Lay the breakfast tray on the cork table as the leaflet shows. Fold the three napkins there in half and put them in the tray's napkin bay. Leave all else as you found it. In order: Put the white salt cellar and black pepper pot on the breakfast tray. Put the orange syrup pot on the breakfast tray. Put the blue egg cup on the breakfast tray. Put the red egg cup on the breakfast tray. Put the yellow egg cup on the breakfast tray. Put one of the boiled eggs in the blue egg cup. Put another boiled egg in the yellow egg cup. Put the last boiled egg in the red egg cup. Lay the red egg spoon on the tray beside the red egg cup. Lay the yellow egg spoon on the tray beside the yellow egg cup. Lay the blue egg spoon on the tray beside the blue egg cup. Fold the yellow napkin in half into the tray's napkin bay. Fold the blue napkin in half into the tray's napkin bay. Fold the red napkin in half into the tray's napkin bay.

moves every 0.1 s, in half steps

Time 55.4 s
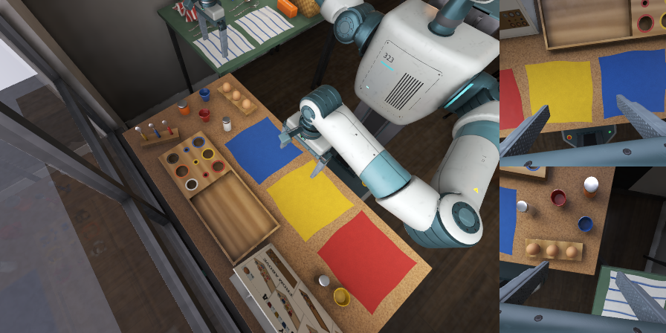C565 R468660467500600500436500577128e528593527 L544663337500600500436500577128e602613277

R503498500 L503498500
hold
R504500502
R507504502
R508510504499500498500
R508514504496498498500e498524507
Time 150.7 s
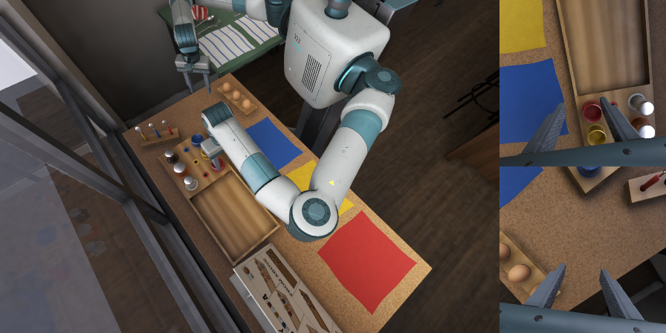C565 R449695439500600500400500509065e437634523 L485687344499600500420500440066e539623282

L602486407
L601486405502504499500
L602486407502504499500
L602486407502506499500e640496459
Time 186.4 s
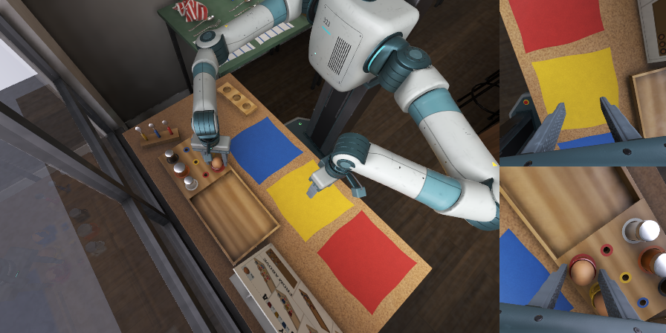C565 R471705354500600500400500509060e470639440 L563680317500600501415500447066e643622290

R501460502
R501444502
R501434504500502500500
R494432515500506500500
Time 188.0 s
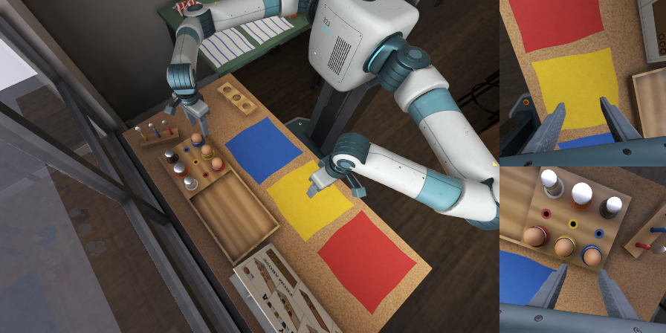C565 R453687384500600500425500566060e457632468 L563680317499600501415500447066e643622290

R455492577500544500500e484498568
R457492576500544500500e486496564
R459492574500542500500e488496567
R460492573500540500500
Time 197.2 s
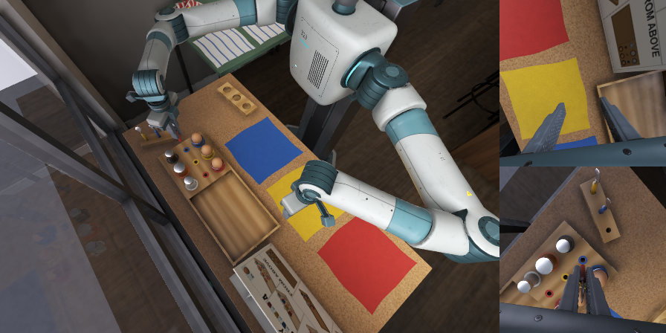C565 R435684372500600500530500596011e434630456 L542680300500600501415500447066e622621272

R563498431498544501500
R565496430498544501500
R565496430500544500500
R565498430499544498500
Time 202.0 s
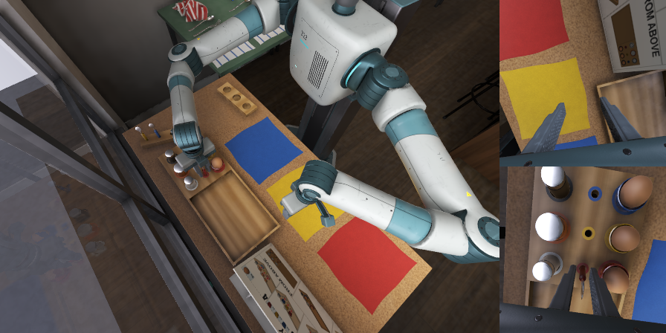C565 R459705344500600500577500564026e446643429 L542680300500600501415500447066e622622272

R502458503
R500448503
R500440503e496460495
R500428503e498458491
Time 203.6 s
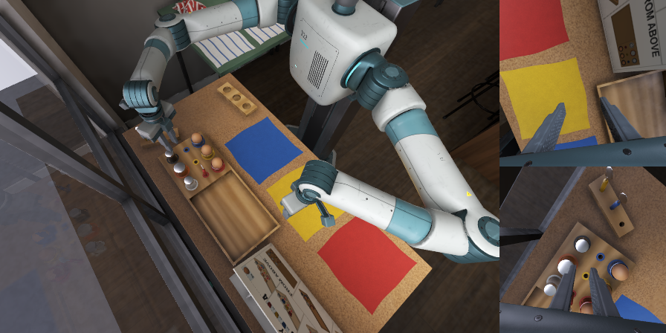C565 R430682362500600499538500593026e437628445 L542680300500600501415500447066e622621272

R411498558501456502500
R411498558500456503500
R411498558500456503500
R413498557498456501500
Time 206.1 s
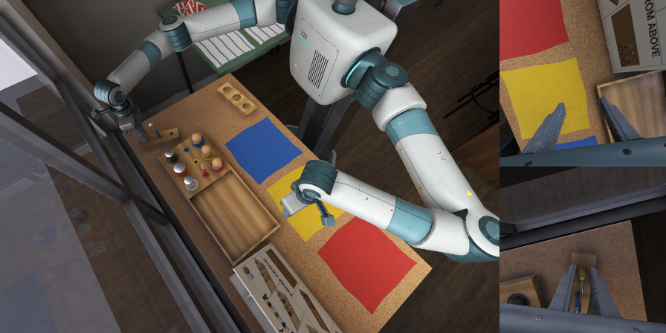C565 R389708386500600500471500596026e434638459 L542680300500600501415500447066e622621272

hold
R502498503500500500497
hold
R502498503500500500497
hold
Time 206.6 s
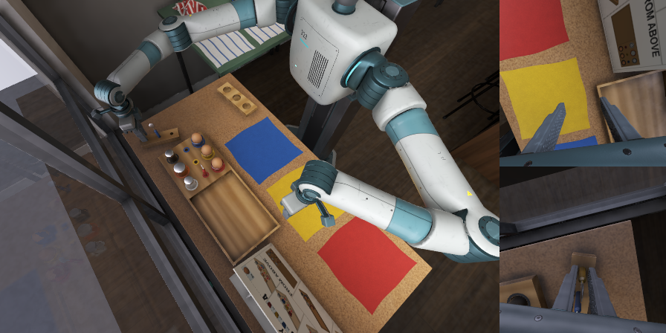C565 R390708386500600500471500596020e434638459 L542680300500600501415500447066e622621272

R500498503500500500497
hold
R501498502500500500497
hold
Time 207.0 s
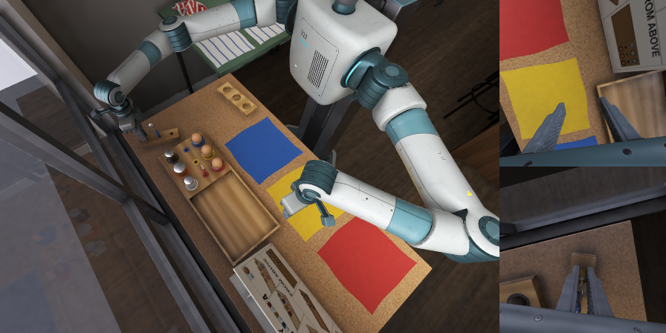C565 R389708386500600500471500596014e434638459 L542680300500600501415500447066e622621272

R501498502498500501497
hold
R501498504500500500497
hold
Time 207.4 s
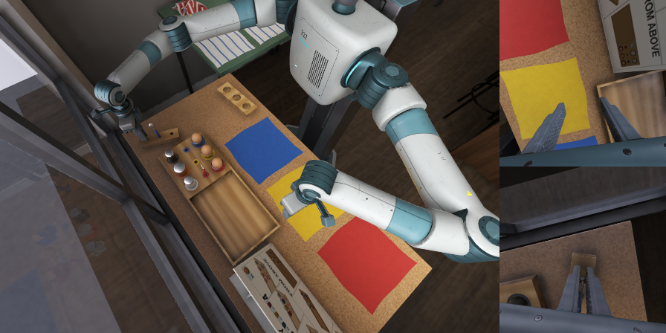C565 R389708386500600499471500596011e434638459 L542680300500600501415500447066e622621272

hold
hold
R501494502
R501488502
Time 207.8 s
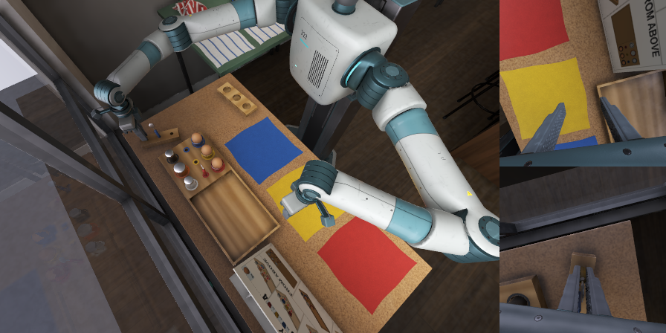C565 R390708386500600500471500596011e434638459 L542680300500600501415500447066e622621272

R501480502
R501470502
R501460504
R502450503500502500500e498470497
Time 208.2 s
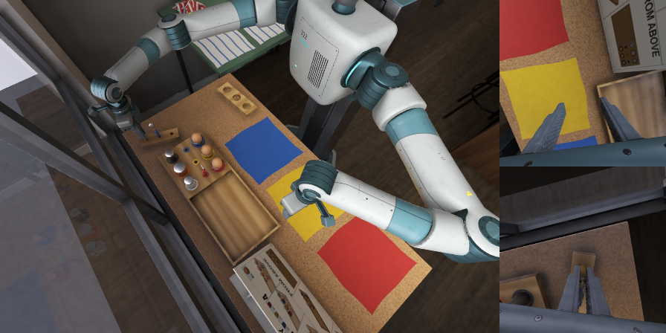C565 R390703386500600500471500596011e434636459 L542680300500600501415500447066e622621272

R502438503500506500500
R502426503500508500500
R507416500500512500500
R514412495500516500500
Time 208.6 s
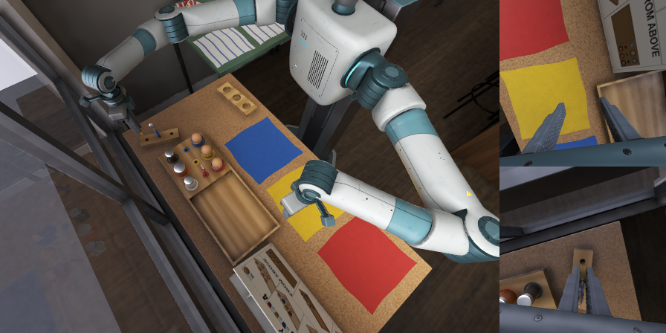C565 R390693386500600500475500597011e433630460 L541680300500600501415500447066e622621272

R528430484500524500500
R542452473500532500500
R556476462500538500500
R566486455499542498500e505498471
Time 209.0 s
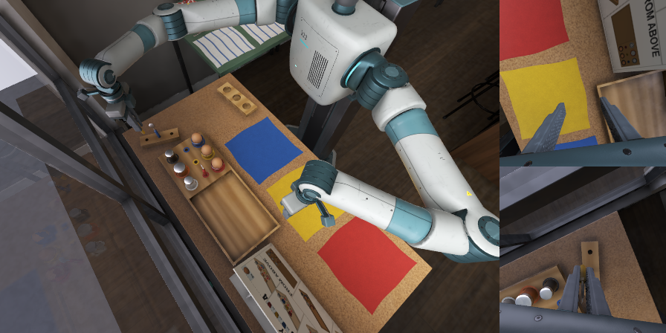C565 R397683381499600500494500600011e434626458 L542680300500600501415500447066e622621272

R572494453499542498500e507500472
R578496453499542498500
R580496456500542500500
R579496462500544500500
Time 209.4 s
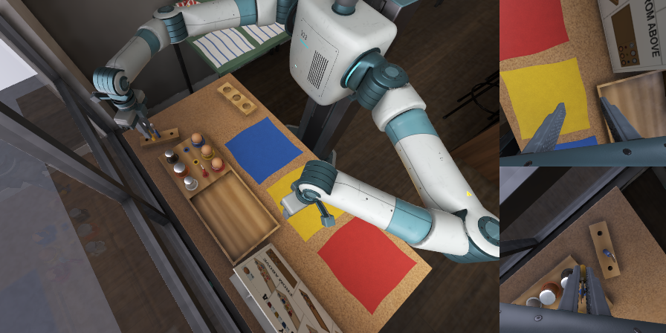C565 R409683373499600500519500598011e434626454 L542680300500600501415500447066e622621272

R579498468500544500500
R578500470499542498500
R579500475499542498500
R583500477499542498500
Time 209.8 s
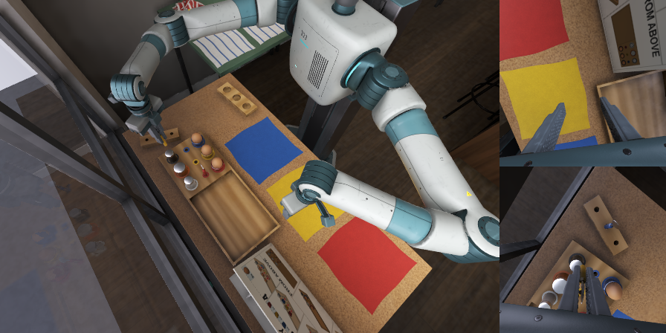C565 R422683367499600500543500590011e435628451 L542680300500600501415500447066e622621272

R584500478499542498500e506504475
R586500477499542498500e508506474
R586500477499542498500
R584502478499542498500
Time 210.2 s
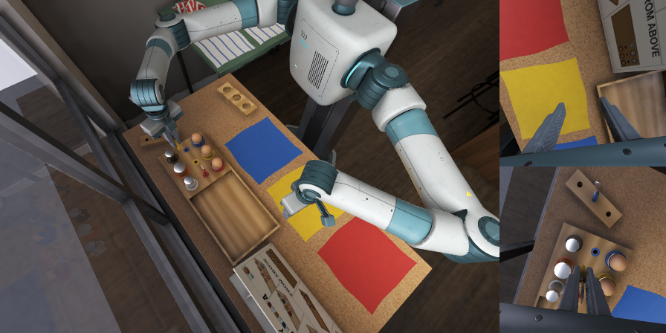C565 R437683363499600500563501577011e436629448 L542680300500600501415500447066e622621272

R574510481500540500500
R561518484500534500500
R543538490502522499500
R526556495500512497500
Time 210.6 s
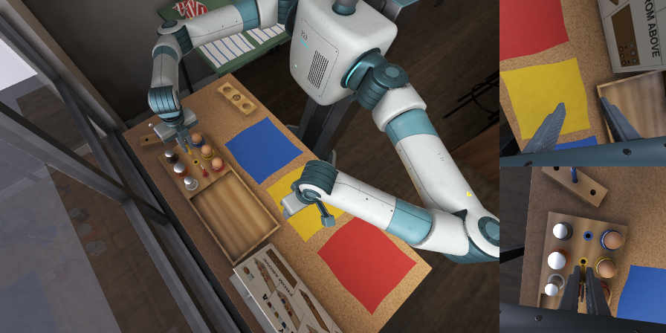C565 R446687360499600500576500565011e438632444 L542680300500600501415500447066e622621272

R514562499
R506560501
R501550502
R501540502
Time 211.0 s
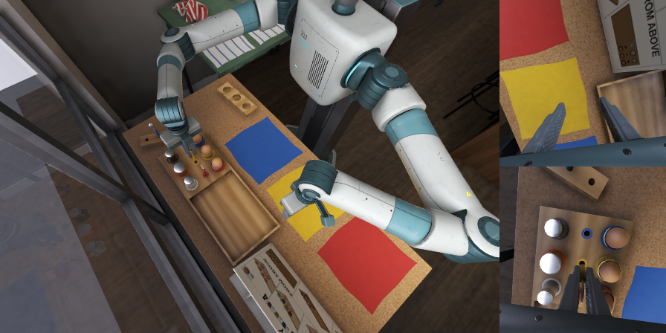C565 R447697359500600500577499564011e439639443 L541680300500600501415500447066e622621272

R500526503498500501500
R500516503
hold
hold
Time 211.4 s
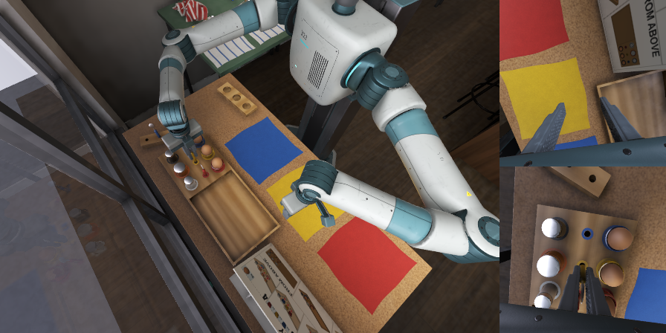C565 R447700359500600500577500564011e439641444 L542680300500600501415500447066e622621272

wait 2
R501502502
R501504502
R501508502
R501508502e500496497
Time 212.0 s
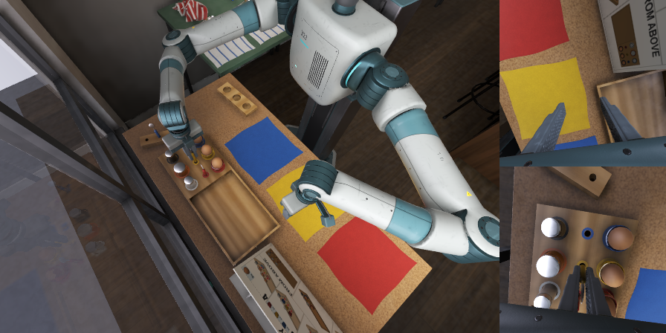C565 R447701359500600500577500564011e439642444 L542680300500600501415500447066e622621272

R501510502e502502496
R500510503e502504496
R501512502e504510495
R501514502e502506496
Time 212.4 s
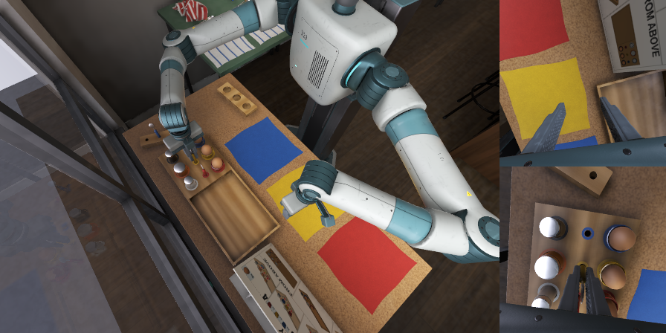C565 R447703359500600500577500564011e439642444 L542680300500600501415500447066e622621272

R501516502e502506499
R500516503e503512498
R500514503e503512498
R501514504
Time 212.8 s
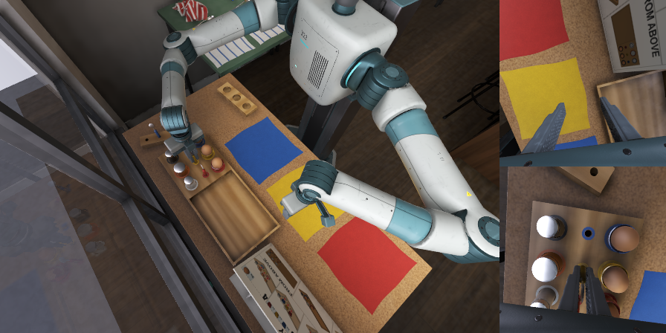C565 R447706359500600500577500564011e439644444 L542680300499600501415500447066e622621272

R501510502
R502508503
hold
hold
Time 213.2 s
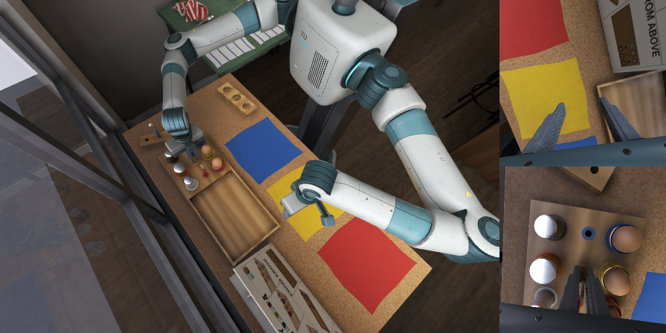C565 R447708359500600500577500564011e439645444 L542680300500600501415500447066e622622272

R500500503
hold
hold
R500500503500500500515
hold
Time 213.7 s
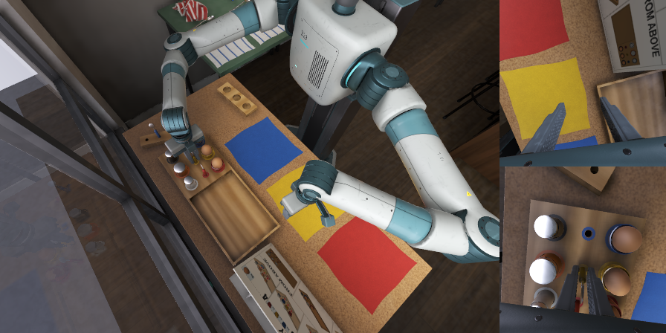C565 R447708359500600500577500564026e440645444 L542680300500600501415500447066e622622272

hold
hold
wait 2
R502494503
R501490502
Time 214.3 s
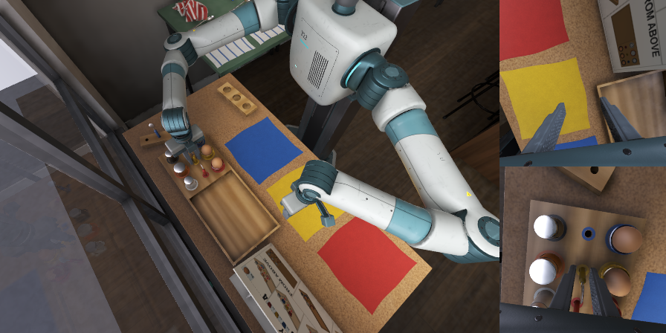C565 R447708359500600500577500564026e440645444 L542680300500600501415500447066e622622272

R501484502
R501476502
R502466503
R502456503
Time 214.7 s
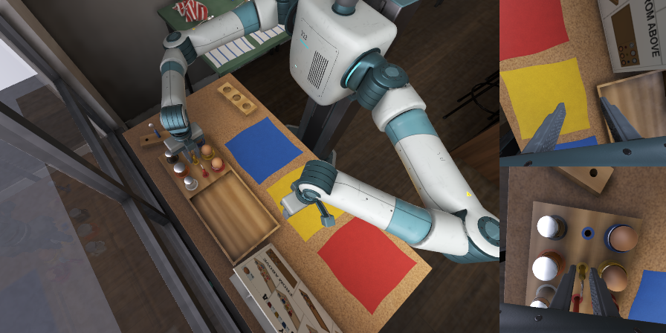C565 R447704359500600500577500564026e439643444 L542680300500600501415500447066e622622272

R500446503
R501438502
R502430503
R500422503
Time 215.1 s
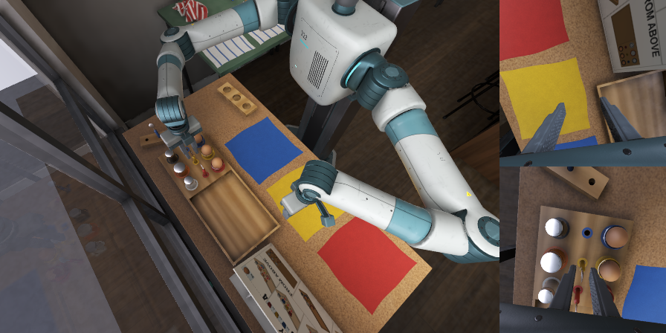C565 R447694359500600500577500564026e439638444 L542680300500600501415500447066e622622272

R492418509500498500500
R482422516500494500500e494452505
R474442522500484500500e491458514
R469466526500472500500e492476519
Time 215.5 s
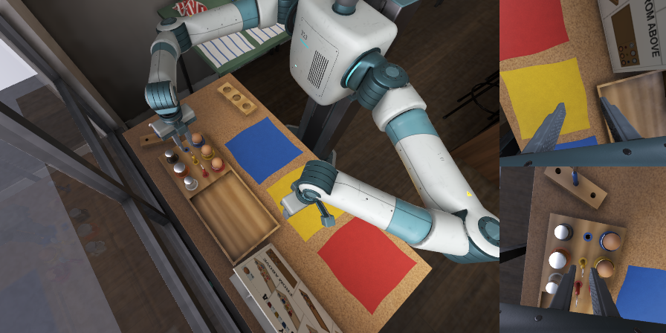C565 R444682361500600499574501568026e437631445 L542680300500600501415500447066e622621272

R461486532500462500500e491492527
R452494536500458500500e490498533
R446498541500456500500e488494534
R444498542500456500500
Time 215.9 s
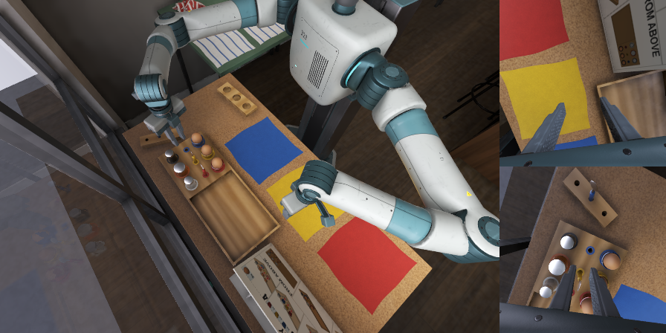C565 R436682367500600500555500583026e436629450 L542680300500600501415500447066e622621272

R444498542500456500500
R443496544500456500500
R443498544501456502500
R443498544501458502500
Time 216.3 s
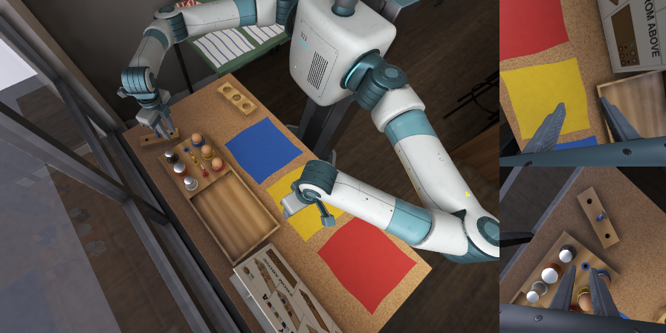C565 R427681374500600500532500595026e434628457 L542680300499600501415500447066e622622272

R444500542501458502500
R444498542500458500500
R443498544500456500500
R443498544500456500500
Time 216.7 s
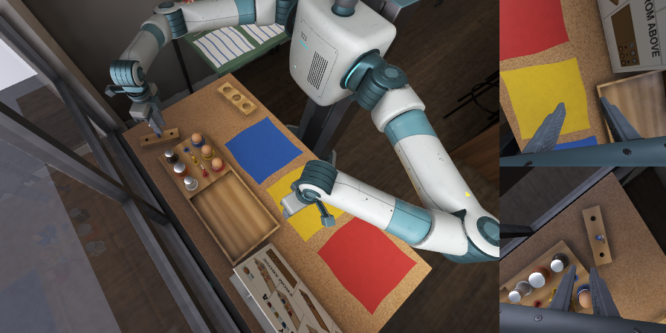C565 R417681380500600500508500600026e433628463 L542680300500600501415500447066e622622272

R443498544500456500500
R446498541500456500500
R451500538500456500500e497490520
R459504532501458502500
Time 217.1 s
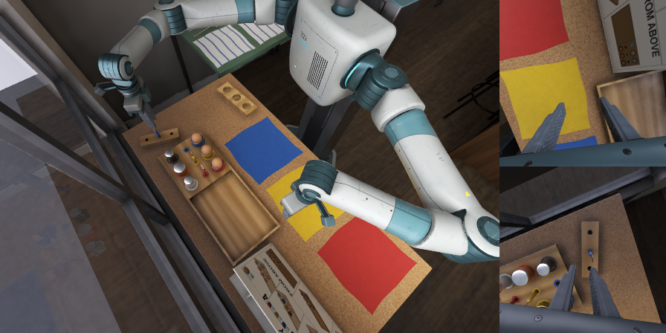C565 R409682386501600500485500599026e432627467 L541680300500600501415500447066e622622272

R465524527501470502500
R471548525500482503500
R479570519
R489578511
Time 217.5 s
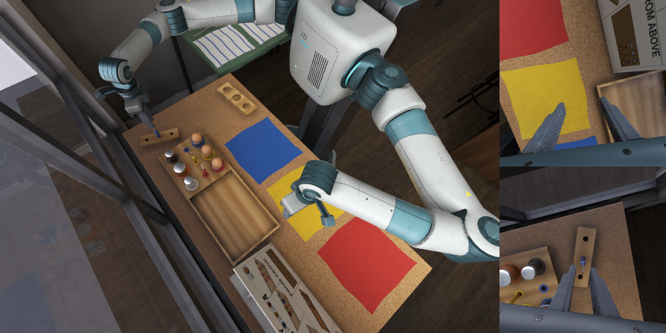C565 R403690390500600500471500596026e432630470 L542680300500600501415500447066e622622272

R496576505
R501568502500500500500
R501558502
R501552502
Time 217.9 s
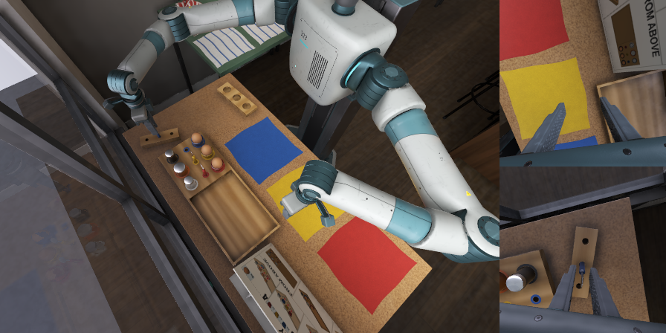C565 R403701390500600500471500596026e432636470 L542680300500600501415500447066e622622272

R501542502
R501534502
R501522502
R501514502
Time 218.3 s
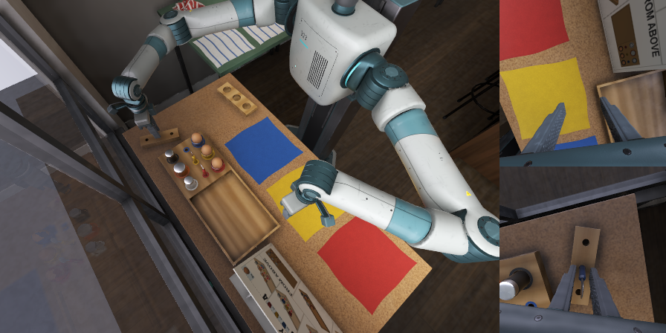C565 R403707390500600500471500596026e433640470 L541680300500600501415500447066e622622272

hold
hold
hold
hold
R502498503500500500497
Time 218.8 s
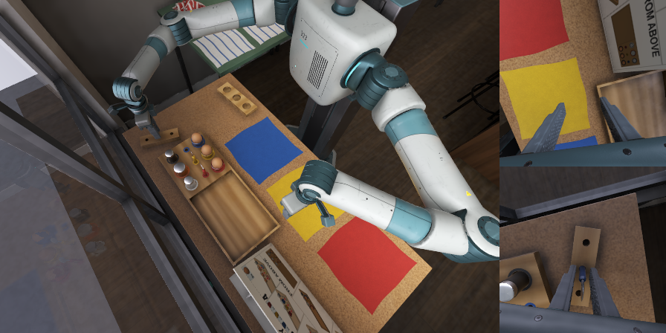C565 R403708390500600500471500596026e433641470 L542680300500600501415500447066e622622272

hold
R501498504500500500497
hold
R501498502500500500497
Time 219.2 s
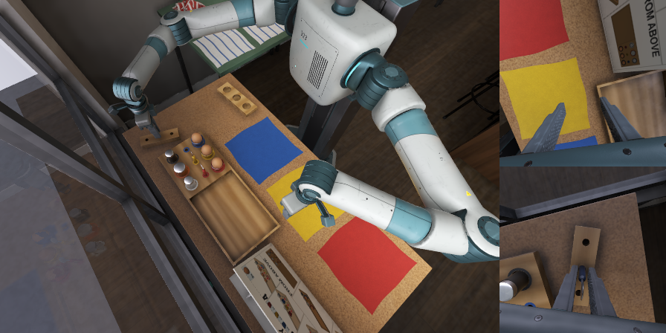C565 R403708390500600500471500596020e433641470 L542680300500600501415500447066e622622272

R501498502
R501498502500500500497
hold
R501498502500500500497
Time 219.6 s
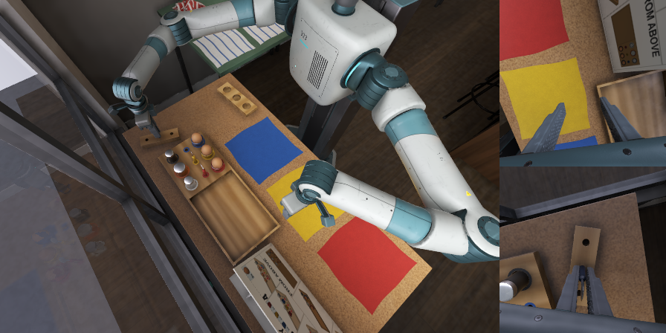C565 R403708390500600500471500596014e433641470 L542680300500600501415500447066e622622272

hold
R501498502500500500497
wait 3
R500494503
R500490503
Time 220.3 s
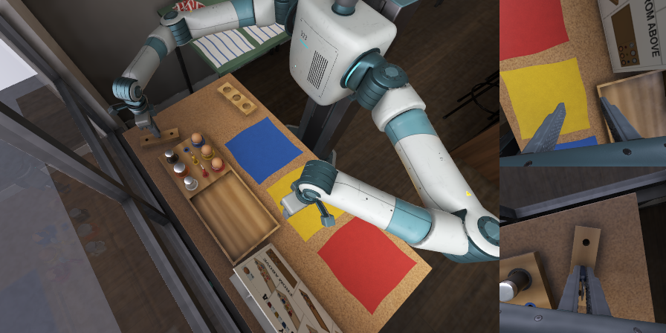C565 R403708390500600501471499596011e433640470 L541680300500600501415500447066e622622272

R501480502
R502472503e499484498
R502460503e498476501
R501450504e497470500
